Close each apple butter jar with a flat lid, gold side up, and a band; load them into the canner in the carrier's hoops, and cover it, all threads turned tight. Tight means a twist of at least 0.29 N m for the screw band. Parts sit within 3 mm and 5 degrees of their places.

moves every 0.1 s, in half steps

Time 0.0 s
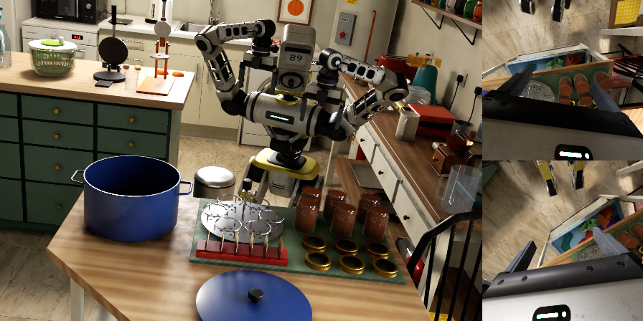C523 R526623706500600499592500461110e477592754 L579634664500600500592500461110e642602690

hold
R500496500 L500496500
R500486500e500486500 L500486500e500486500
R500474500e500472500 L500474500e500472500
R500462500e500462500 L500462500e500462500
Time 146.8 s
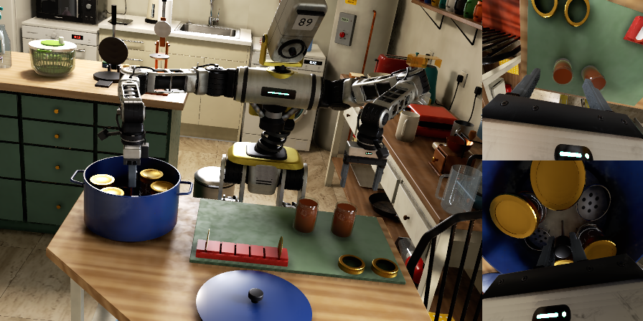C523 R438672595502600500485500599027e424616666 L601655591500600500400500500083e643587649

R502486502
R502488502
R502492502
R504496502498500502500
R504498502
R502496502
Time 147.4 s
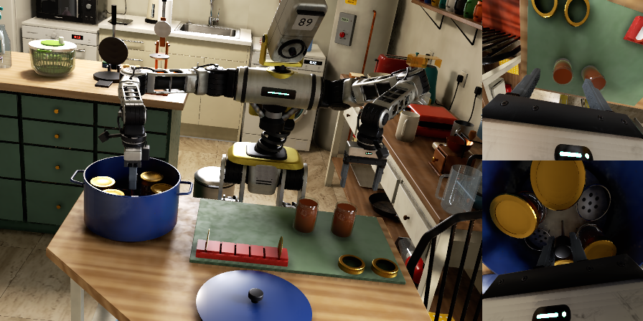C523 R439674595501600499484501599027e424616666 L601655591500600500400500500083e643587649

R502494502
R502494502
hold
hold
R502506502500500500540 L501508488498500500500
R502504502500500500540 L498518472
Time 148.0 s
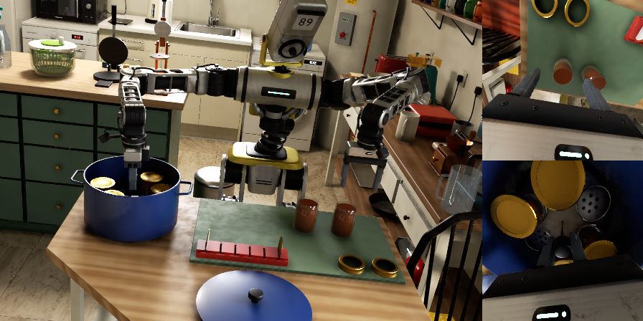C523 R439674595502600499484501599035e424617666 L601655590500600500400500500083e642588648

R500498502500500502540 L497534448496500500500
R498486502500500502516 L493546428494500500500
R498460502 L493556414494500500500
R502434500 L494560408492500501500
R518424495500502498500 L494564412492500499500
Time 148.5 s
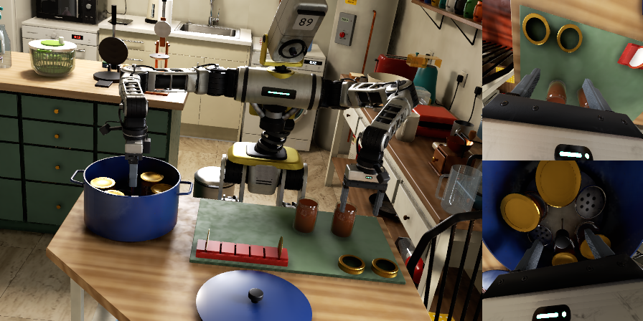C523 R439666595501600499484501599082e424615666 L600668572500600496400500500083e631598637

R541428489498502498500 L495566420492500499500
R573450481496502498500e518474475 L496568438
R601474474494502496500 L497564460496500500500
R618492469492504495500 L499552480496500500500
R624498468492504495500 L499536492
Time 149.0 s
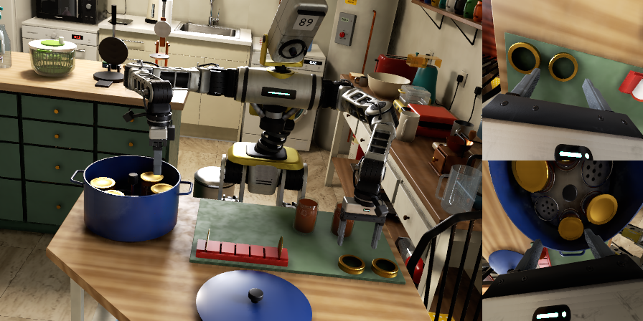C523 R460655589504600494487506599082e429610658 L599684558500600492400500500083e618613630

R626500468492504495500 L500516498
R626500468490504495500e551492447
R626502468490504495500
R626500468490504495500
R626502466492504495500 L500500498
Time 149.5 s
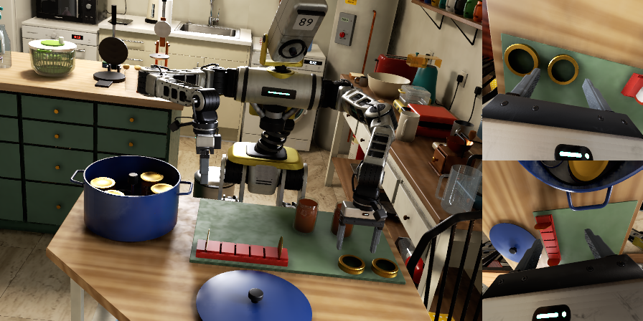C523 R493655581508599485491515598082e443609644 L599686558500600491400500500083e618614630

R626500466492502495500e577494451
R626500468490502495500e583492455
R626498468490504495500e586494463
R624500468490504493500
R622502466490504493500
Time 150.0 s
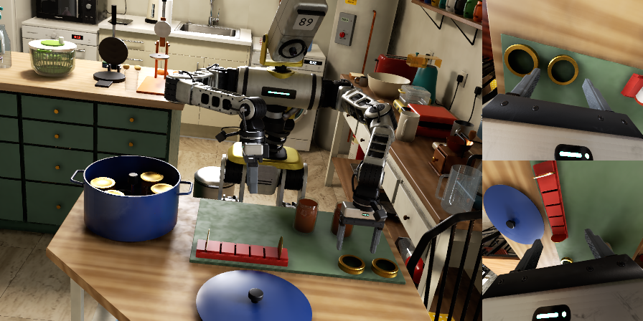C523 R527655572512597477495523597082e466608632 L599687557500600491400500500083e618614630

R610510467492504495500
R594522466492502497500
R562544464494502496500
R532566464
R508578465e536538498 L500500500
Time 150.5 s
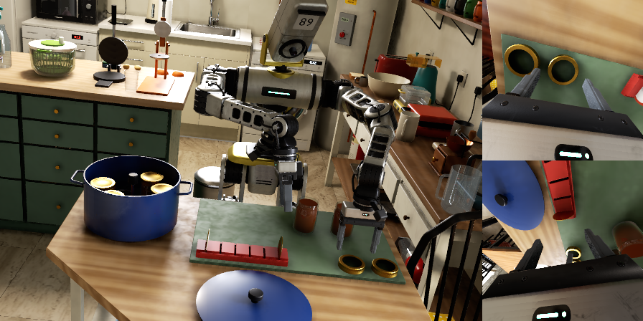C523 R548664563515595472499528596082e488614628 L599687558500600491400500500083e618614630

R500576468e532536500
R496560474
R497542484
R498518492498500500500
R500506496
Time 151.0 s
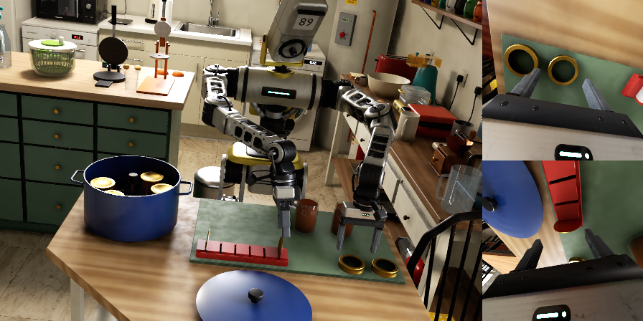C523 R548678557515595472499529596082e494621628 L599687558500600491400500500083e618614630

R500500498
hold
hold
hold
R498500498
R498502498
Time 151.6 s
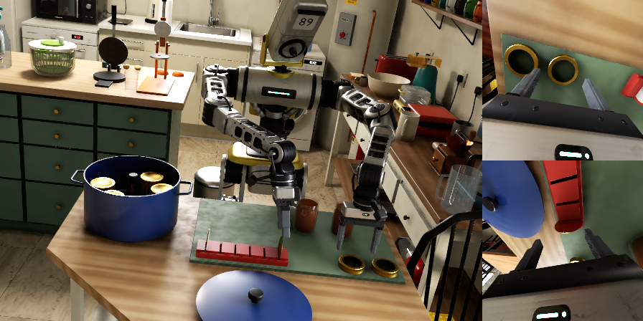C523 R548678557515595471499529596082e494621628 L599687558500600491400500500083e618614630

R498502498
hold
hold
hold
R500508500 L500508500
R500520502 L498518500
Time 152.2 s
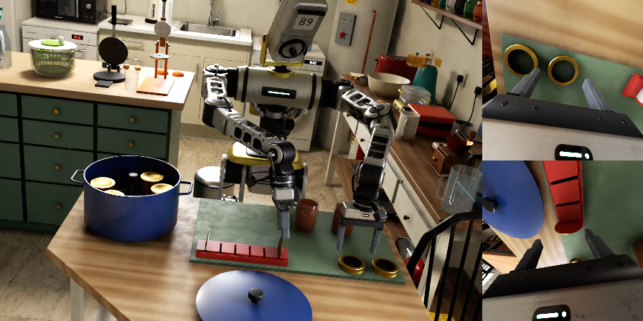C523 R548679557515595471499529596082e494622628 L599688558500600491400500500083e618614630

R500534502 L498530498
R498544500 L498538498
R500546498 L498542500
R500544500 L498540500
R500532500 L500530500
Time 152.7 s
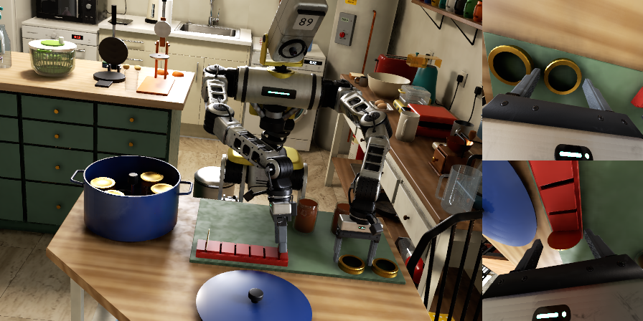C523 R548690557515595472499529596082e496628629 L598697557500600491400500500083e615620629

R500520500 L500518500
R500508500 L500508498
hold
hold
hold
R500500500500500500481 L500498500500500500481
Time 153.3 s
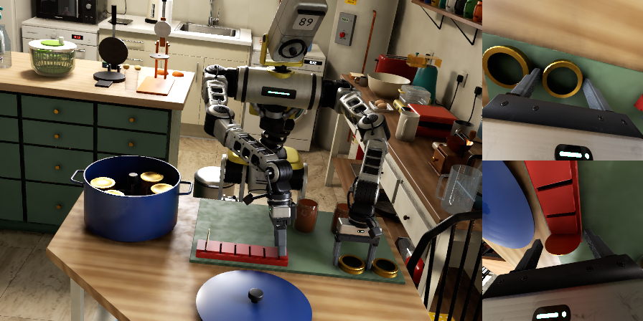C523 R548692557515595471499529596082e496629629 L598699557500600491400500500083e614622629

hold
hold
hold
L502500500500500500491
R500498500 L502498500
R500492500 L500492500
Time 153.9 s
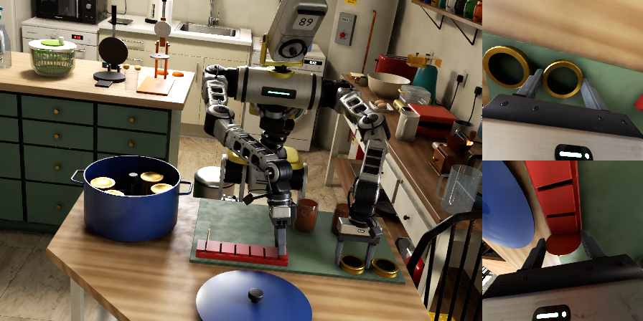C523 R548692557515595471499529596065e496629629 L598699557500600491400500500072e614622629

R500474500 L500472500
R502456502 L500450502
R502432506e486458493 L500424500
R502418506 L498410500
R498428506 L500420502
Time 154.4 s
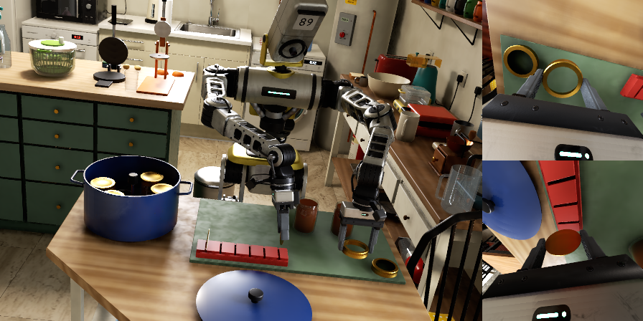C523 R548678558515595471499529596065e493621628 L598684557500600491400500500072e618613630

R500450506 L500446502
R502474502 L500474500
hold
hold
hold
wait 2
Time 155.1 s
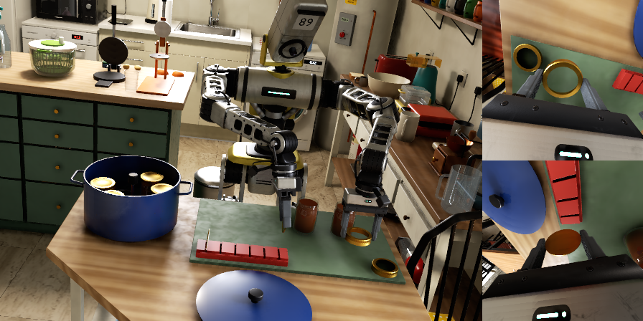C523 R548672558515595471499529596065e492618628 L598676557500600491400500500072e619609630

R500502500
hold
hold
hold
R504498506494488500500 L500486502500496500500e500486502
R511496513484474501500 L498472504500488500500e498476500
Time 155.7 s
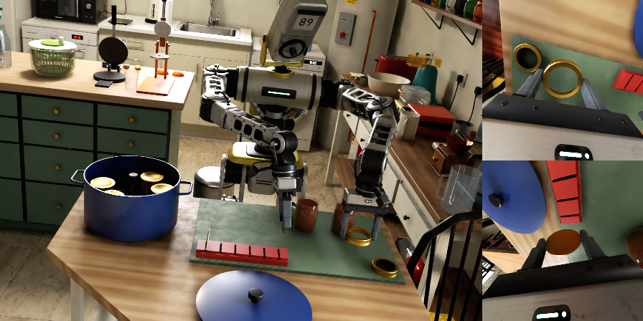C523 R549672559516594470495531595065e491618628 L598676557500600491400500499072e619608630

R518492525472458504500 L491464511502466502500
R524488533462442506500 L485466519504440502500
R529482540454432509500 L480476525504416500500
R529478544449430513500e442484508 L476488532502400500500
R529478548443432518500e450478509 L474494534502394500500e502482506
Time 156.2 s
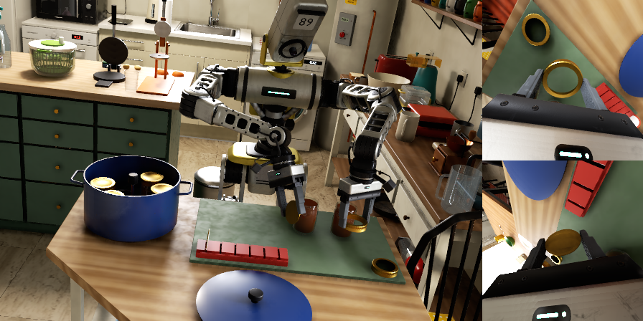C523 R555668568530581450449558563065e475616629 L594669563504600494418500443072e618600632

R529478552439436522500 L476494534502392500500
R529482554437440524500 L478496533502394498500e500492502
R526484557436444528500 L476496530500402496500e498492504
R522486559434448532500 L483496523500426498500
R522484561430452534500 L489496515500450498500
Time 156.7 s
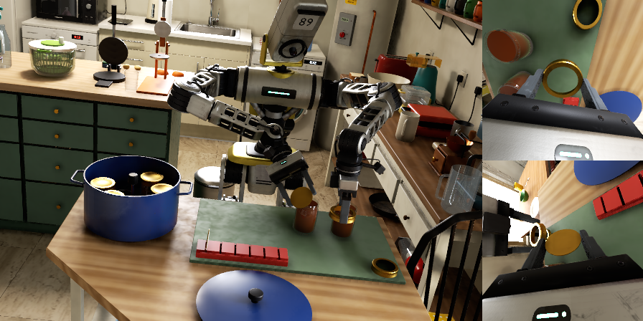C523 R562663583546555430418556490065e468613631 L588667571508600500491501400072e618597632

R520482563428458535500 L494498506500474498500
R518482565428466535500
R520490559434474532500
R525504549448480527500
R528524532467488516500
